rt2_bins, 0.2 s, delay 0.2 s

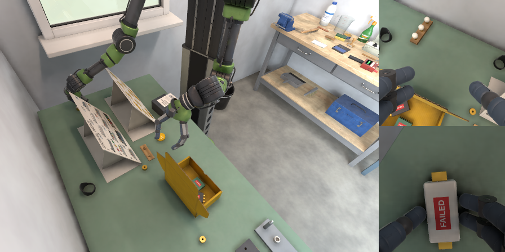R 462 -517 822, -16 -7 -98, -38 92 0, 36, tips 0 -26 145, 12 27 146, -12 26 146. L 567 263 1204, 64 4 -77, 7 -100 0, 60, tips 0 39 145, 12 -38 146, -12 -38 146. Base. Camera 922 547 1829, -56 -32 -76, -57 82 8

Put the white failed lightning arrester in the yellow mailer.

0 128 128 128 128 128 128 194 128 129 128 128 127 128 128 127 128 128 128 128 128 128 128 133 128 128 128 128 128 128 128 128 128 128 128 128
